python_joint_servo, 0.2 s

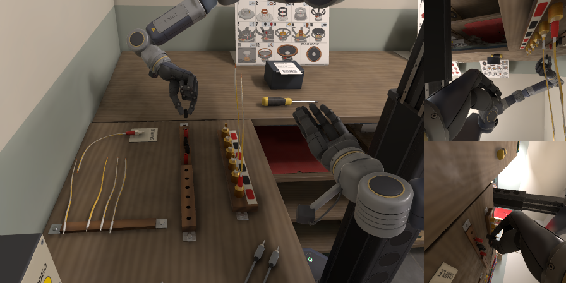R joints 48 81 -121 55 -34 102 -20, 408 -242 71, 0 79 -62, -100 0 0, 0, tips 15 36 124, 16 57 125, 6 44 66, -10 42 58, -22 41 53. L joints -40 -49 29 125 113 -75 116, 204 32 196, 34 -82 46, 48 57 66, 0, tips 15 -41 123, 22 -51 126, 4 -50 125, -12 -51 122, -27 -53 109. Torso joints 631. Base. Camera 466 542 493, -14 -82 -56, -99 15 3
right.servo_j([0.840, 1.417, -2.108, 0.961, -0.592, 1.779, -0.347])
right.gripper.move(0.000)
right.move_thumb(0.015, 0.036, 0.124)
right.move_index(0.016, 0.057, 0.125)
right.move_middle(0.006, 0.044, 0.066)
right.move_ring(-0.010, 0.042, 0.058)
right.move_little(-0.022, 0.041, 0.053)
left.servo_j([-0.700, -0.863, 0.512, 2.175, 1.975, -1.313, 2.023])
left.gripper.move(0.000)
left.move_thumb(0.015, -0.041, 0.123)
left.move_index(0.022, -0.051, 0.126)
left.move_middle(0.004, -0.050, 0.125)
left.move_ring(-0.012, -0.051, 0.122)
left.move_little(-0.027, -0.053, 0.109)
torso.move(0.631)
base.move(0.000, 0.000, 0.000)

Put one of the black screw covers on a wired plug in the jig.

right.servo_j([0.871, 1.482, -2.059, 1.105, -0.533, 1.716, -0.223])
right.move_thumb(0.016, 0.043, 0.123)
right.move_index(0.017, 0.051, 0.123)
right.move_little(-0.021, 0.040, 0.053)
left.move_thumb(0.015, -0.044, 0.123)
left.move_index(0.021, -0.048, 0.125)
left.move_middle(0.005, -0.049, 0.124)
